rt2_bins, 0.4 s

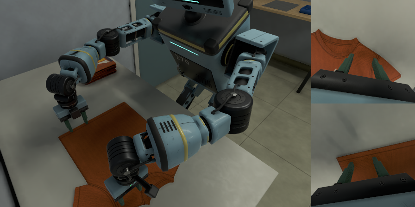R 682 -94 838, 0 0 -100, -100 -1 0, 56. L 683 280 842, 1 0 -100, 100 0 1, 56. Base. Camera 787 518 1443, -48 -56 -67, -76 66 0

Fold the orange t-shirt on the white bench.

0 132 126 117 128 128 128 126 128 129 116 128 128 128 126 128 128 128
